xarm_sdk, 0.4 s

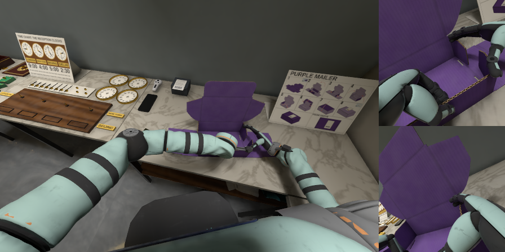R 373 -337 95, 25 95 -17, 96 -26 -6, 81, tips 13 -31 88, 18 110 89, 5 111 90. L 333 -257 64, -23 -34 -91, -97 18 18, 0, tips 14 -28 103, 17 -36 102, 4 -39 102. Base. Head -10 49. Camera 103 -13 616, 59 -11 -80, -17 -99 1
right.set_servo_cartesian([373.3, -337.4, 94.6, -160.7, -79.8, 55.8])
right.set_gripper_position(850)
right.move_thumb(13.3, -31.2, 88.5)
right.move_index(17.7, 110.3, 89.5)
right.move_middle(4.8, 111.3, 90.2)
left.set_servo_cartesian([333.5, -256.7, 64.0, 169.1, -22.0, -96.6])
left.set_gripper_position(0)
left.move_thumb(14.3, -27.8, 103.1)
left.move_index(17.1, -36.4, 102.2)
left.move_middle(3.8, -38.6, 101.9)
base.move(0.0, 0.0, 0.0)
head.move(-9.8, 49.2)

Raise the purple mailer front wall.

right.set_servo_cartesian([365.4, -335.4, 84.5, -171.2, -80.7, 66.3])
right.move_thumb(13.2, -31.3, 88.4)
right.move_index(18.3, 109.7, 90.3)
right.move_middle(0.8, 107.8, 92.0)
left.set_servo_cartesian([333.0, -257.4, 55.4, 169.2, -21.6, -96.5])
left.move_thumb(18.1, -61.9, 83.9)
left.move_index(14.9, -18.6, 90.5)
left.move_middle(4.3, -32.3, 98.4)
